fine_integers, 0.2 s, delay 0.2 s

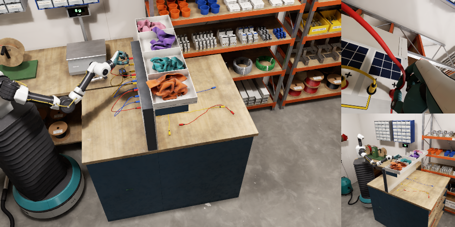R 691 -498 347, 72 -66 -20, 69 67 27, 0, tips 17 36 105, 19 55 108, 7 45 63, -10 43 56, -22 42 51. Base. Camera -597 -1725 1691, 55 39 -73, 55 -83 -3
69102,-49806,34693,8659,15600,-3358,0,1747,3554,10519,1871,5497,10755,653,4476,6284,-1001,4306,5583,-2194,4192,5081,0,0,0

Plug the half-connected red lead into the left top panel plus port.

70076,-51372,34304,8664,15625,-3419,58,1894,4945,9881,2203,4083,9984,651,4452,6330,-1021,4357,5566,-2158,4192,5074,-12,12,0
